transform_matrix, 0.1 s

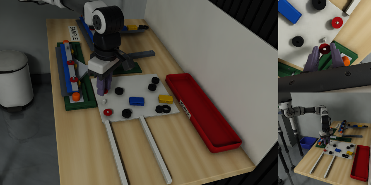R 642 -36 57, 0 -2 -100, -69 -73 1, 26. Base. Camera 512 -601 536, 31 71 -64, 95 -29 15
matrix: 0.725 -0.688 0.000 0.642 -0.688 -0.725 -0.019 -0.036 0.013 0.014 -1.000 0.057; gripper: 0.026
base: 0.000 0.000 0.000

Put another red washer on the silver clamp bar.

matrix: 0.726 -0.688 -0.003 0.630 -0.688 -0.725 -0.019 0.002 0.011 0.016 -1.000 0.086; gripper: 0.020
